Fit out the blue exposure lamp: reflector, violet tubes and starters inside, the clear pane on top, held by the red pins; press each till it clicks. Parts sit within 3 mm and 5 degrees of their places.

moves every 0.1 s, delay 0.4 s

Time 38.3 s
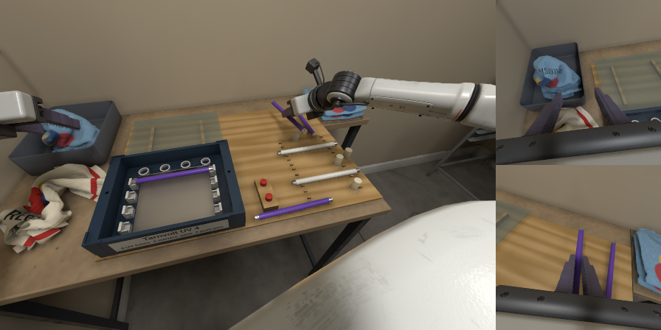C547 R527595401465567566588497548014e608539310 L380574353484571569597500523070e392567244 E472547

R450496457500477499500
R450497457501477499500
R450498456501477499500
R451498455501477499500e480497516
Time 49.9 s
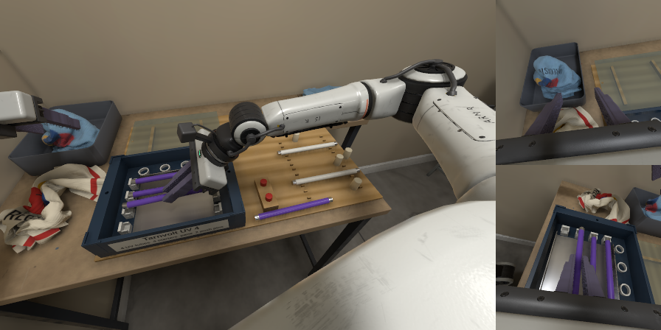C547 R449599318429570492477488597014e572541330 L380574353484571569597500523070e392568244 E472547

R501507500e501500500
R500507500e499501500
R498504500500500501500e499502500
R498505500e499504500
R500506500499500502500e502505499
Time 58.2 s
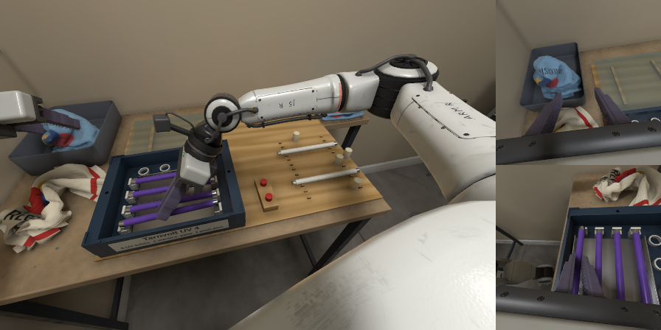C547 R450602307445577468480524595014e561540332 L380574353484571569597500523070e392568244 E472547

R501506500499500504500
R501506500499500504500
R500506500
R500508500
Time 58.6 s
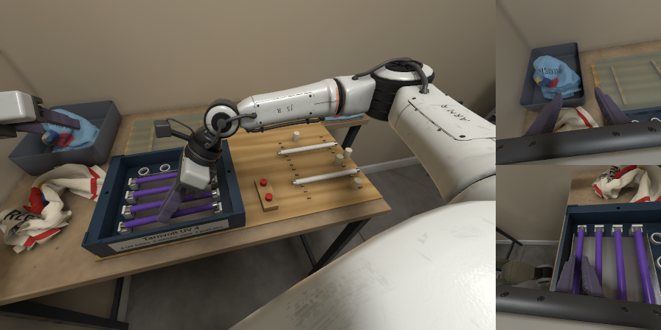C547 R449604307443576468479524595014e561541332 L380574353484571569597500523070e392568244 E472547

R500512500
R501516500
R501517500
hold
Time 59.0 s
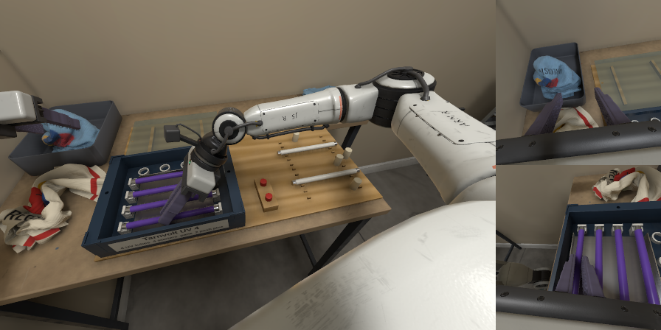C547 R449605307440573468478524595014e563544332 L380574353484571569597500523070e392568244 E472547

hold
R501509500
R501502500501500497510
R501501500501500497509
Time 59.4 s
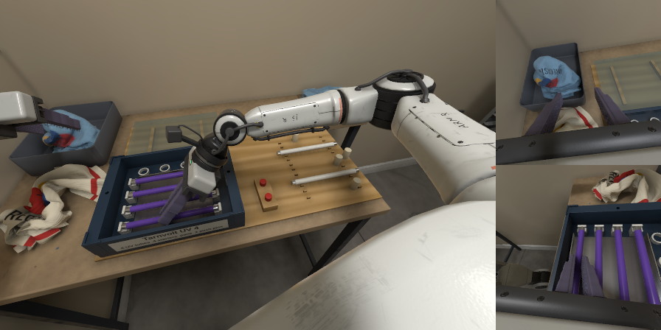C546 R448605308439572467478524595014e564545332 L380574353484571569597500523070e392568245 E472547

R501500500
hold
R500500500500500499500
hold
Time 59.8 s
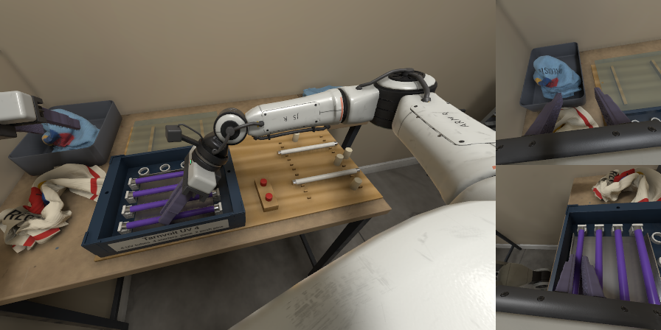C547 R449605307440573468478524595014e564544331 L380574353484571569597500523070e392568244 E472547

hold
hold
R505488505500502500500
R511476512501506500500
R524475525502513501500e535480494
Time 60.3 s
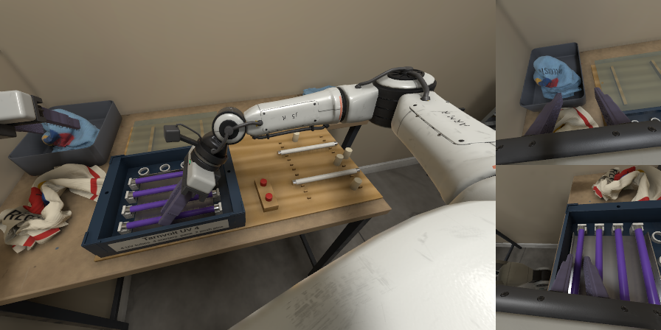C547 R449605307441574468479524595023e563544332 L380574353484571569597500523070e392568244 E472547

R536480537503519501506
R543485544504523501500
R545490546504524501511
R546493547504524500500
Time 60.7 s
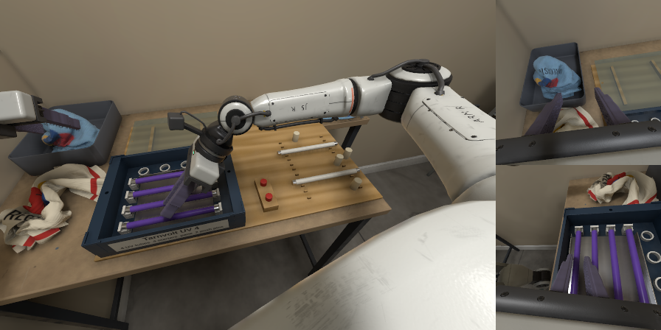C547 R455598313438574475488523597023e572539330 L380574353484571569597500523070e392568244 E472547

R547496547504524499516
R547497546504524499500
R547497546504525500504
R549499547504525499500
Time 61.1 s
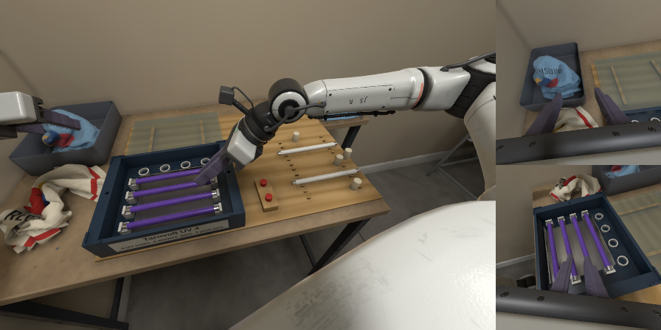C547 R477593335433574507527516595039e594535321 L380574353484571569597500523070e392568244 E472547

R550500547504524498500
R550501546503524498500
R550502546503525498500
R550503546504525498500
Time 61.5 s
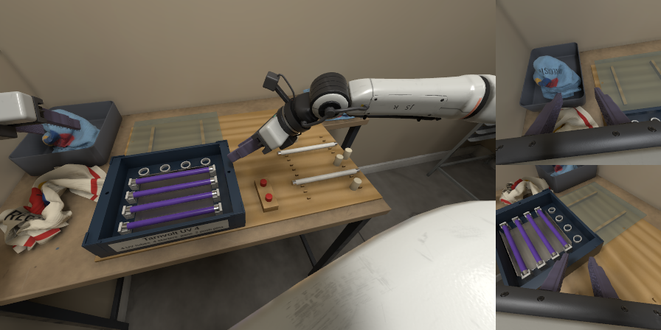C547 R495592353439573532557511582043e608536310 L380574353484571569597500523070e392568244 E472547

R551505545504525497500
R551508543503524497500e501498499 Le500500501
R548511540503523497500
R536515531503517497500
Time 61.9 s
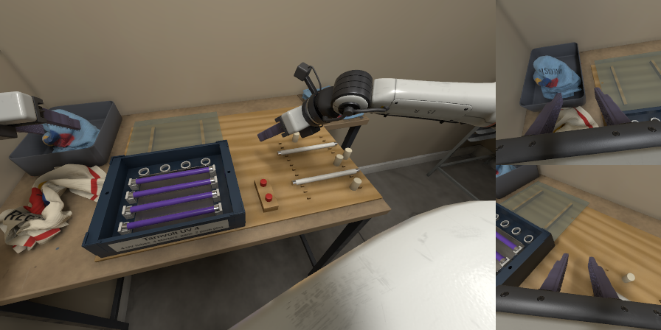C547 R517592373458572555583506556043e613537304 L380574353484571569597500523070e392568244 E472547

R522520518501511498500
R510513508
R503505502
hold
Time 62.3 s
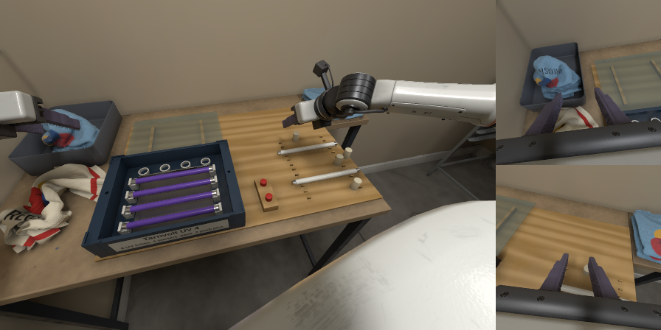C547 R538598391482571568597500526043e613537304 L380574353484571569597500523070e392568244 E472547

hold
hold
hold
hold
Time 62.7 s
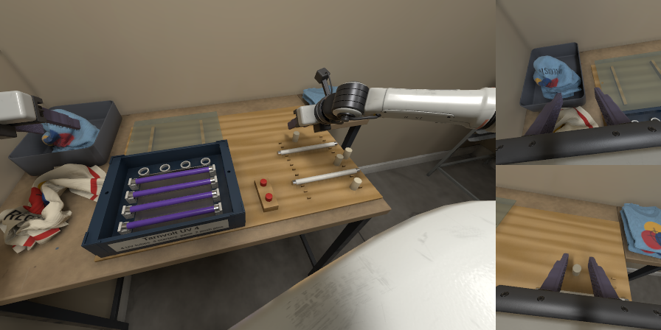C547 R540600392484571569597500523043e612537305 L380574353484571569597500523070e392568244 E472547

R499500500
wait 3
R500511500500501500500
R501521500
R501525500
R501522500
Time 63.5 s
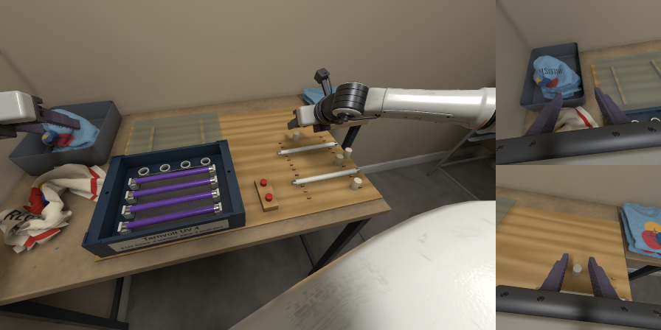C547 R540600392484571569597500523043e612537305 L380574353484571569597500523070e392568244 E472547

R500513499
hold
hold
R500500500500500500460
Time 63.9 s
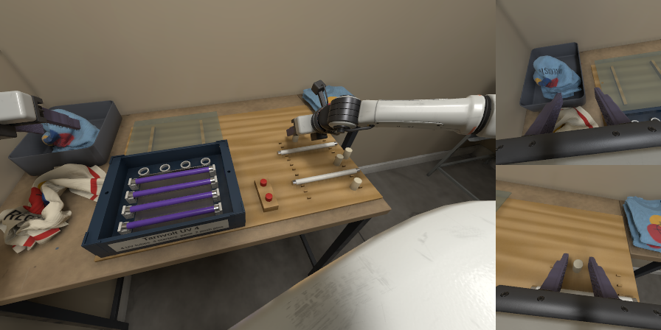C547 R540611392484571569598500522043e611539307 L380574353484571569597500523070e392568244 E472547

R500500500500500500460
R500500500500500500460
R500500500500500500460
hold
hold
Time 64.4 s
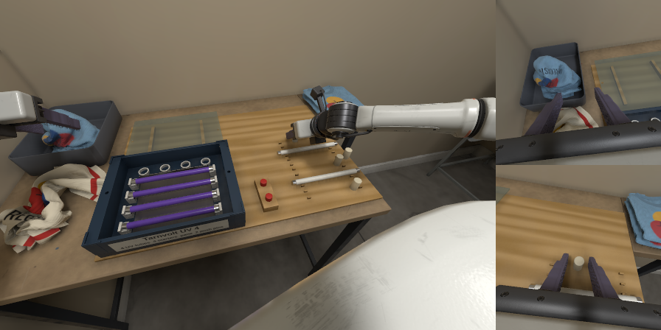C547 R540611392484571569597500522043e611539307 L380574353484571569597500523070e392568244 E472547

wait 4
R498486500
R494472498501499500500
R478465492501498500500
R462467486502497500500
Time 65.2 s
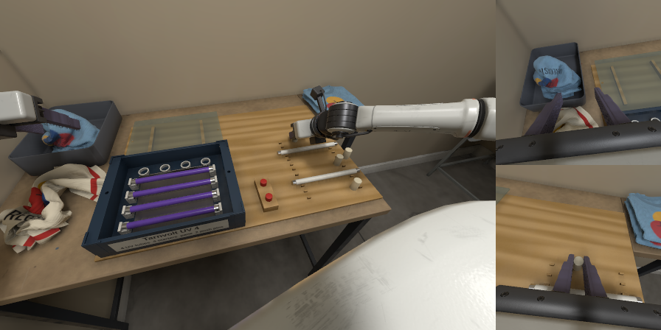C547 R540611392484571569598500522020e611539307 L380574353484571569597500523070e392568244 E472547

R450473482502496500500e480493521
R444480479502495501500e473494526
R440486478503495501500e467495527
R439490478503495501500e461497528
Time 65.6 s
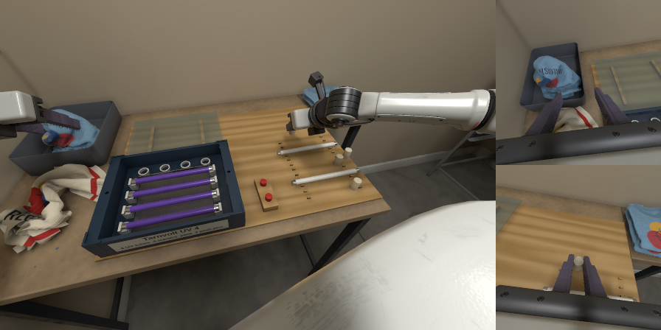C547 R531598389482570570597500525020e609538309 L380574353484571569597500523070e392568244 E472547

R439492478503495502500e457499527
R439493478503494502500e455500523
R439495477503494502500e449501521
R439497478503494501500e447502518
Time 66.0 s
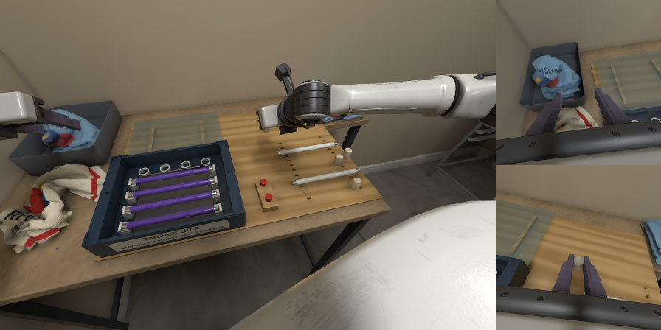C547 R502590378476566571594499533020e595535321 L380574353484571569597500523070e392568244 E472547

R439498477503495501500e444502514
R440500477503495502500e444503510
R440501477502494502500e446505504
R439502477502494502500e446505500
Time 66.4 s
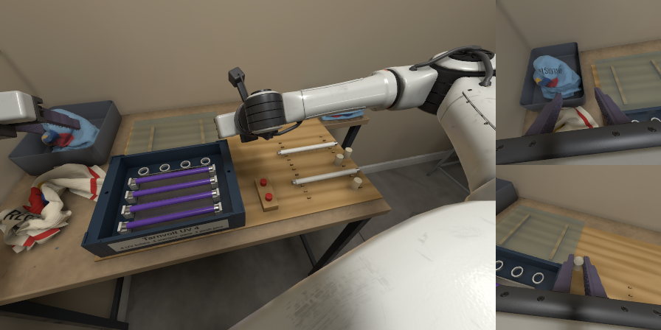C547 R475589368469562572591500540020e573536330 L380574353484571569597500523070e392568244 E472547

R439505477503494502500
R440508477503494502500
R442512478503495502500
R446516480502495502500e452513484
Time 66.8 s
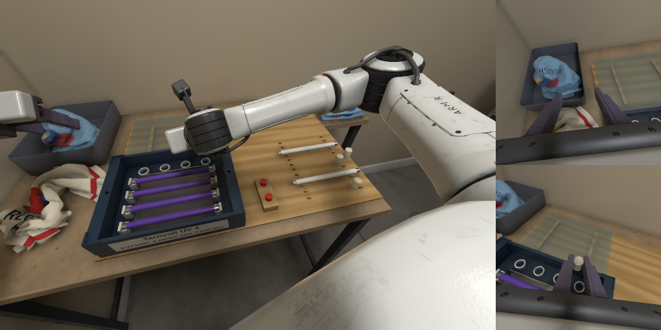C547 R448588358462559571588500547020e548537332 L380574353484571569597500523070e392568244 E472547

R461522486502496501500e466513486
R479524492e483514491
R493517497e494510496
hold
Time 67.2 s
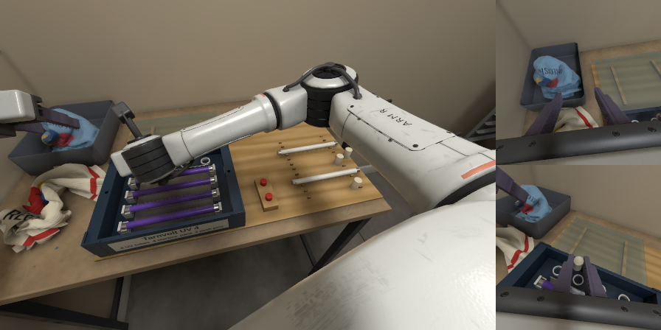C547 R426594350456556571585500553020e526543327 L380574353484571569597500523070e392568244 E472547

hold
hold
R500500501
hold
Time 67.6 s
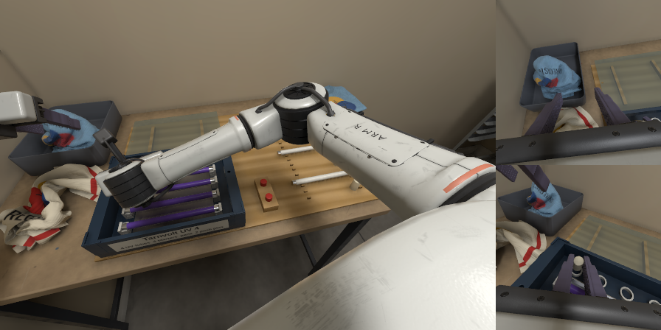C547 R421601348455555570584500554020e520547325 L380574353484571569597500523070e392568244 E472547

R500503500
R500507500
R500509500499499500500
R501506499497499499500
R501504500494500497500
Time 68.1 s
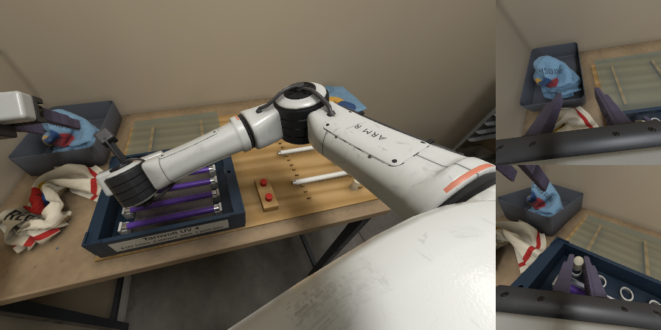C547 R421601348455555570584500554020e520547325 L380574353484571569597500523070e392568244 E472547

R499503502490500493500
R498506503489500492500
R498509502491500495500
R499512501495500497500
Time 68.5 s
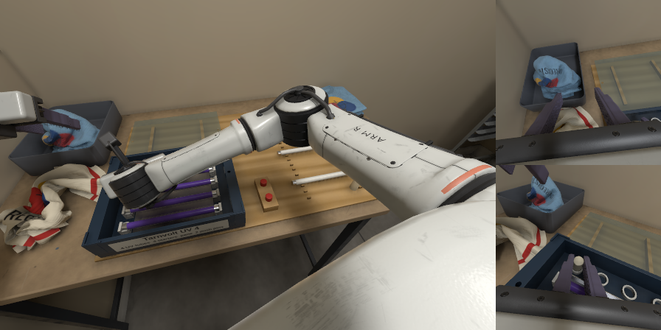C547 R421604348455558568583500555020e521548325 L380574353484571569597500523070e392568244 E472547

R500517501
R500519501
hold
hold
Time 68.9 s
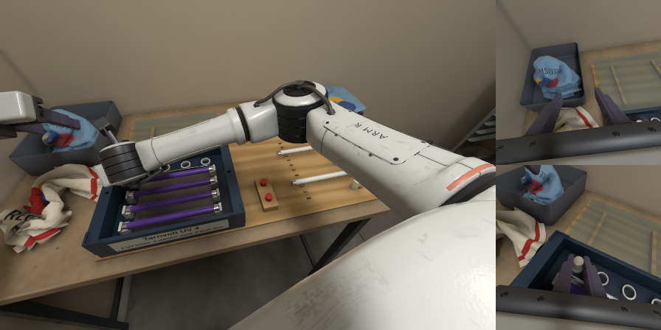C546 R420605349461570559584501555020e519546324 L380574353484571569597500523070e392568245 E472547

R500522501
R500523501
R500524501
hold
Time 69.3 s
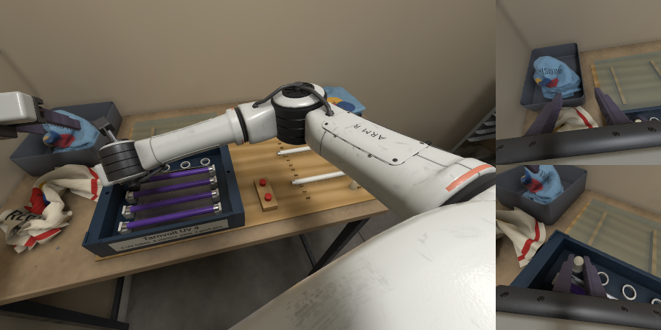C546 R420606349461570560584500555020e519546325 L380574353484571569597500523070e392568245 E472547

hold
R500513500
R500503500497500498510
R500501500497500498508
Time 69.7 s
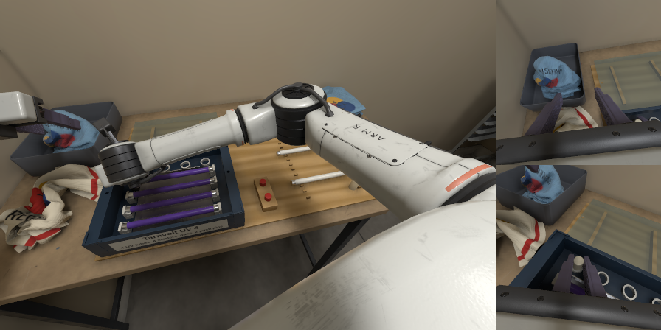C546 R420606349460569561584500555020e518547325 L380574353484570569597500523070e392568245 E472547

hold
hold
hold
R500500499500500500500
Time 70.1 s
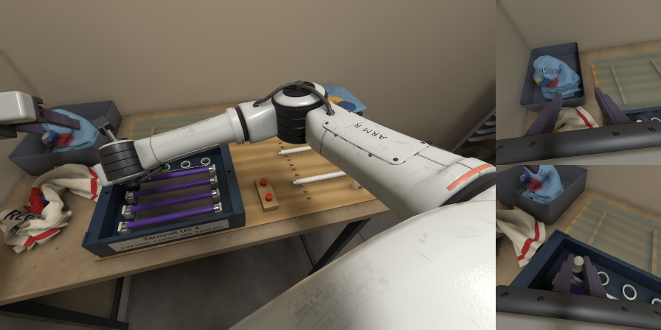C547 R421605348461570559584500555020e519546324 L380574353484571569597500523070e392568244 E472547

hold
hold
hold
hold
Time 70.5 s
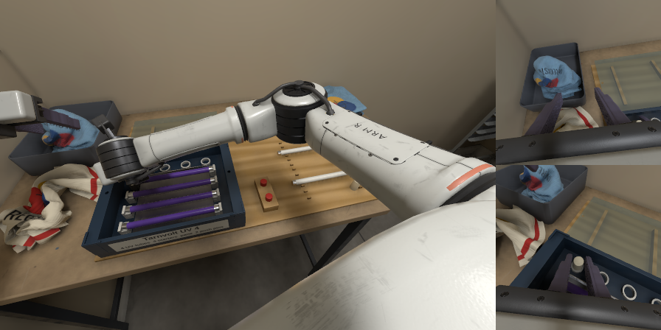C547 R420606348461571559584500555028e519546324 L380574353484571569597500523070e392568244 E472547

hold
R501500501
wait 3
R501482500
R503462500e503476504
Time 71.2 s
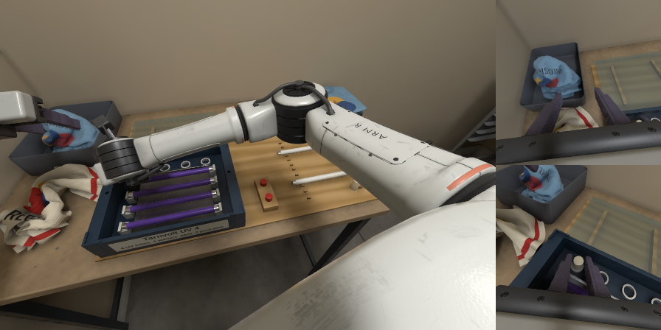C547 R421606349461571559584500555028e519546324 L380574353484571569597500523070e392568244 E472547

R510447501500502500500
R521443503499504500500
R534447504499506500500
R545455505499508499503
R554463506499509499500
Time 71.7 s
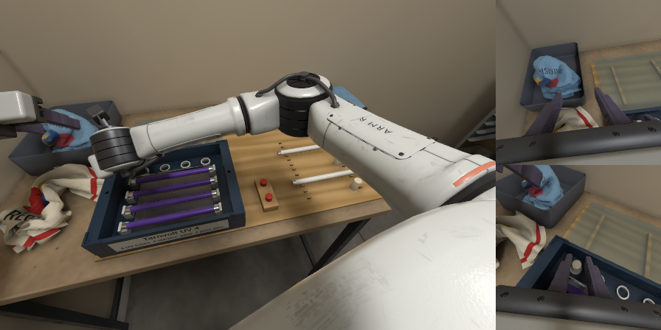C547 R422594349461571559584500554028e521537326 L380574353484571569597500523070e392568244 E472547

R559470507499510499506
R563477508499511499500
R565482508499512499509e543487503
R566487508499512499500
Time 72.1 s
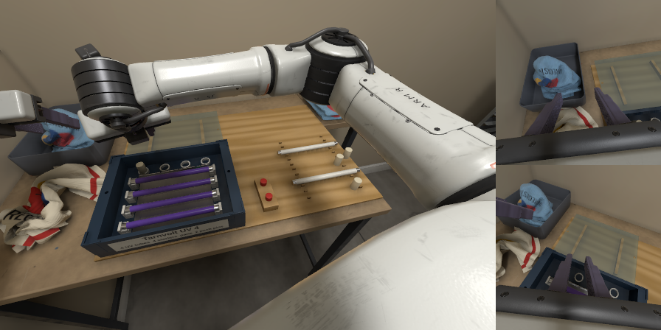C547 R441571350468572562589501545028e535527330 L380574353484571569597500523070e392568244 E472547

R567491507499512499513
R568494507499512499500
R569496508499512499504
R569499508499512499500
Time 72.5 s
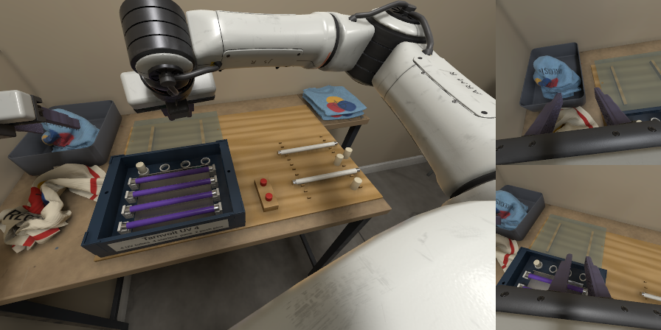C547 R469562354479572566595501530028e554522331 L380574353484571569597500523070e392568244 E472547

R568502507499512499500
R568505507498513499500e551506480
R568508507498513499500e551507475
R568511506499512499500
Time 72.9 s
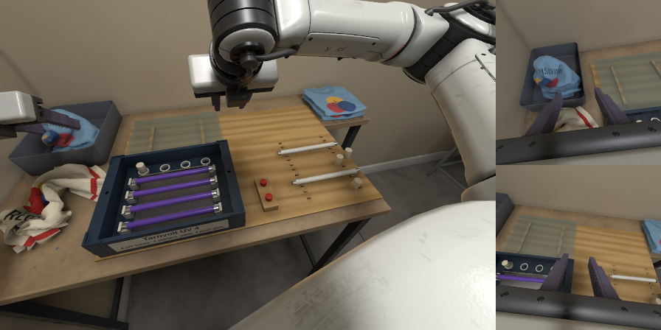C547 R498560357490573568599501513044e577524328 L380574353484571569597500523070e392568244 E472547

R566514506499511499500
R565517506499511500500
R563522506499511500500
R559530505499511499500
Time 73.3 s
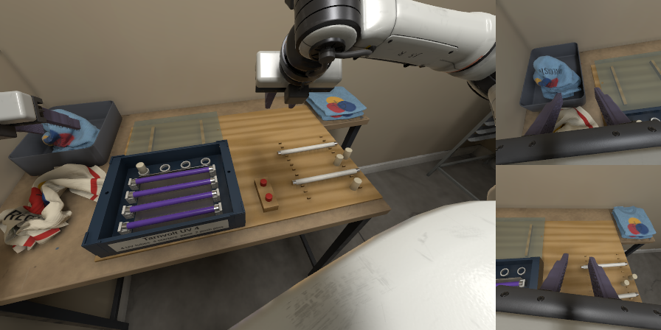C547 R524562359501574567600500498044e599528317 L380574353484571569597500523070e392568244 E472547

R553537505499510499500
R543547503500507500500
R531553502500505500500
R517551501500503500500
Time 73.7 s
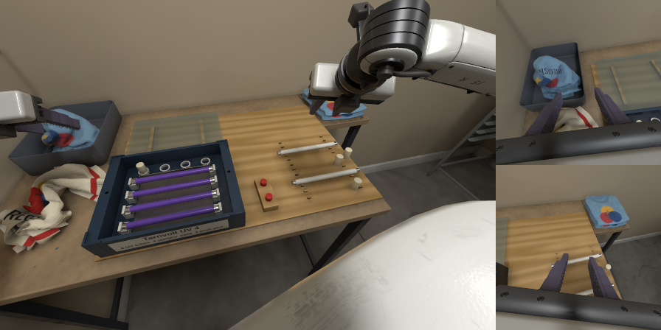C547 R552571362512575565598501481044e617535299 L380574353484571569597500523070e392568244 E472547

R506543501
R502526500
hold
hold
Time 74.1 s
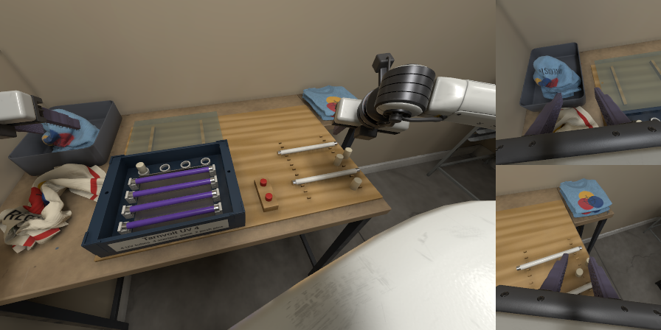C547 R569594363519575563596500471044e624536288 L380574353484571569597500523070e392568244 E472547

hold
hold
hold
R500510499
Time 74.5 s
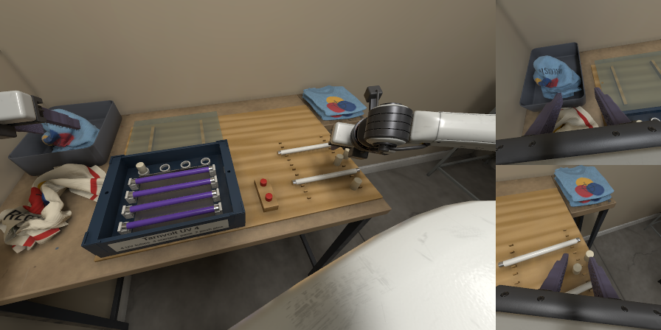C547 R570601363519575563596500471044e623536288 L380574353484571569597500523070e392568244 E472547

R501521499500501500500
R501525500
R500522500
R500513500
hold
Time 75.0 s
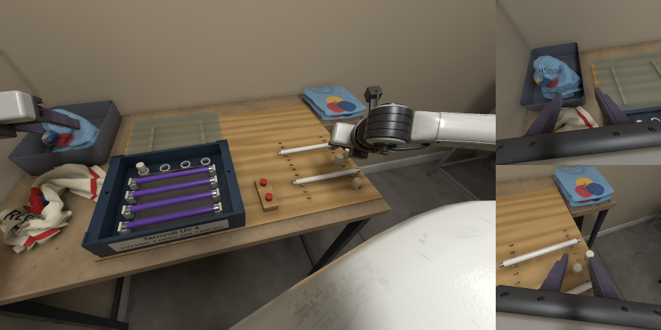C547 R570605363519575563596500471044e623537289 L380574353484571569597500523070e392568244 E472547

hold
R500499500499500500460
R500500500499500500460
R500500500500500500460
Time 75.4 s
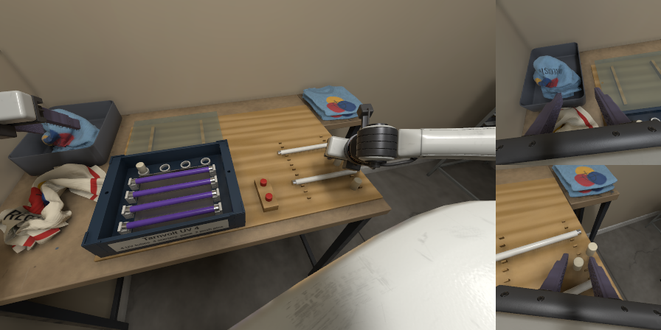C547 R570611363519575563595500470044e622537291 L380574353484571569597500523070e392568244 E472547

hold
R500500499500500500471
hold
hold
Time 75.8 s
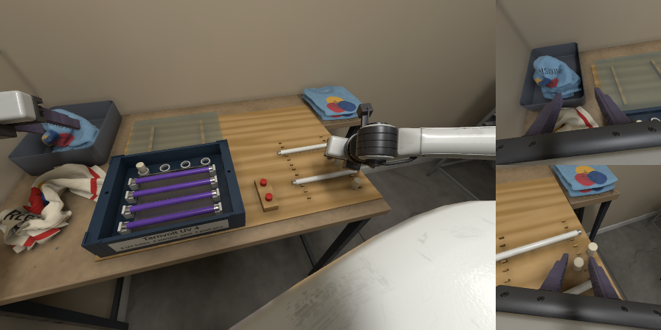C547 R570611363519576562596500470040e622537291 L380574353484571569597500523070e392568244 E472547

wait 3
R497485501
R491471502500499500500
R474465503501495499500
R456467506502492499500
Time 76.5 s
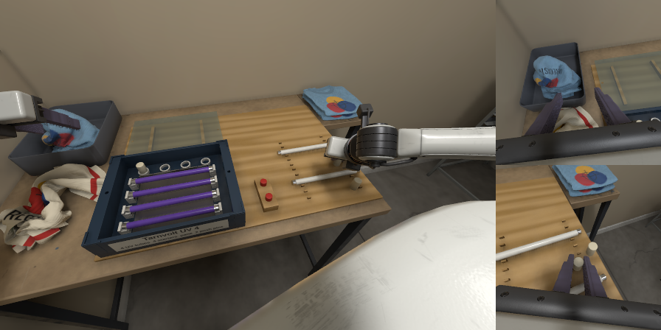C547 R570611363519576562596500470020e622537291 L380574353484571569597500523070e392568244 E472547

R442473507503491499500e472500542 Le500500500
R435481506503490500500
R433485504503489500500
R432490502503489500500
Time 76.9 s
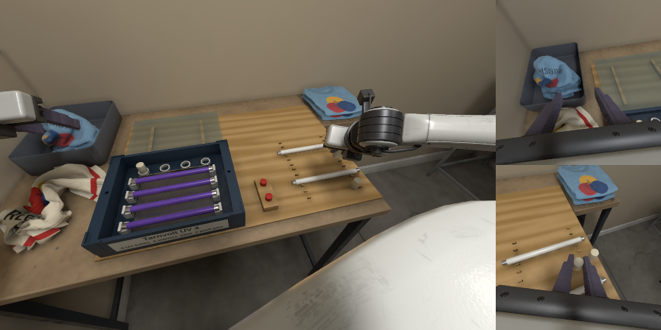C547 R562599364517575564597500475020e619537296 L380574353484571569597500523070e392568244 E472547

R432492501503489500500
R431494499503488500500e451499532
R431495497503488501500e450498526
R431496496503488501500e449499522
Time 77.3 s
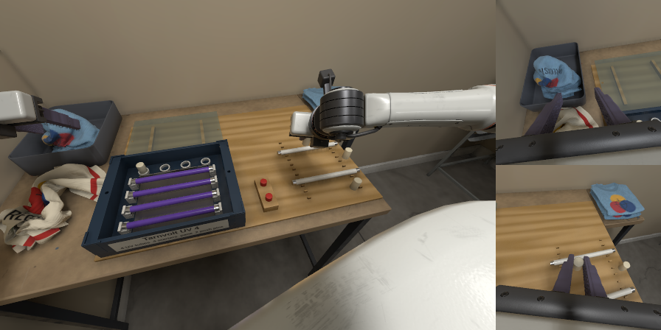C547 R530590366506572569600500492020e601537316 L380574353484571569597500523070e392568244 E472547

R431498494503488501500e449500518
R431500492503487501500e449501513
R432501490503487501500
R432502488503488501500
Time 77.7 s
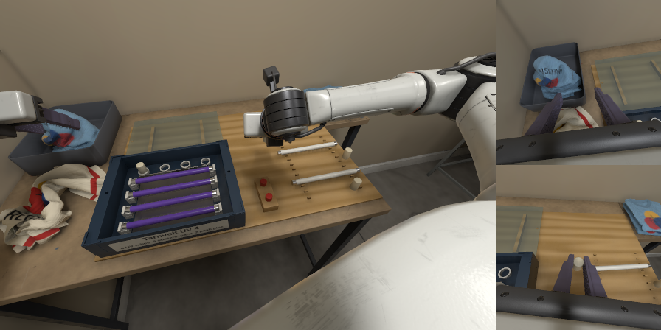C547 R504588365495569572600500507020e578536328 L380574353484571569597500523070e392568244 E472547

R433505486503488502500
R433507484503488502500e455506498
R435511483503488502500e454507494
R440516483503488502500e460510492
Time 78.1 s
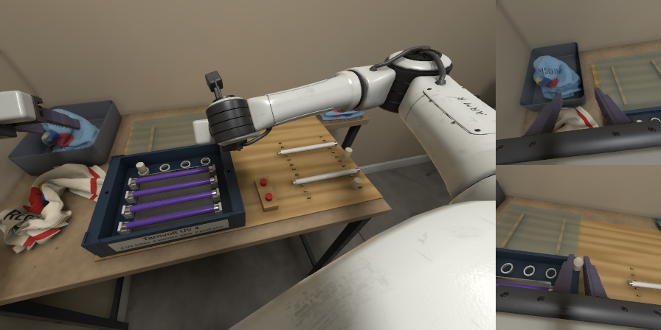C547 R474588362482566573597499525020e555537333 L380574353484571569597500523070e392568244 E472547

R457523488502491502500
R476526493501495501500
R491517497
R498506499
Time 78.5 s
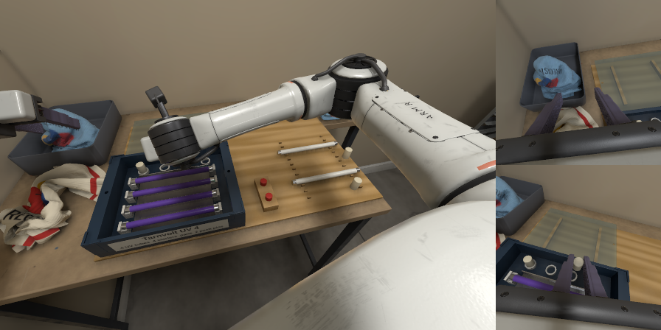C547 R445592355468562571591500541020e535541330 L380574353484571569597500523070e392568244 E472547

hold
hold
R501505500501499500500
R501509500
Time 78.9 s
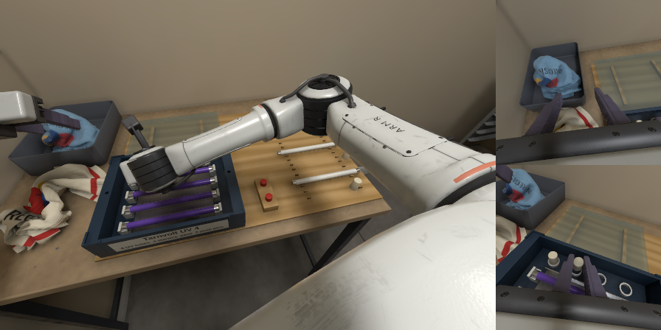C547 R435601352463561570588500547020e530545328 L380574353484571569597500523070e392568244 E472547

R502508499499500500500
R502505499496500498500
R500504500491500495500
R499506503488500493500
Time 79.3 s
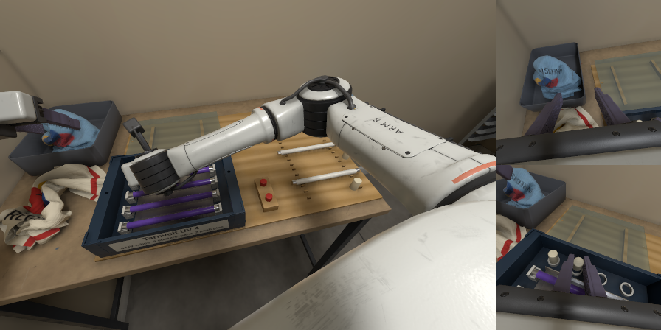C547 R435603352462560570588500548020e530547328 L380574353484571569597500523070e392568244 E472547

R499510503490500494500
R500513502493500496500
R501518501
R501523501
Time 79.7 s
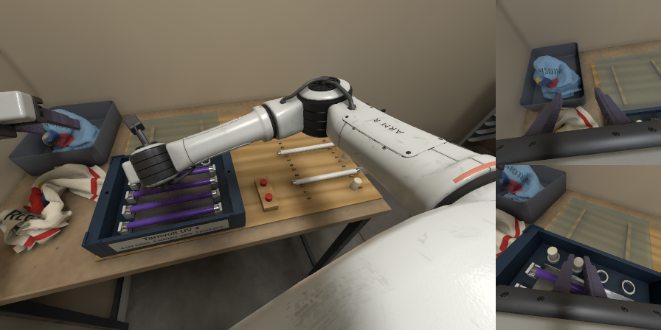C547 R435605352467572561588500548020e530545328 L380574353484571569597500523070e392568244 E472547

R501524501
hold
hold
R502513500496500498500
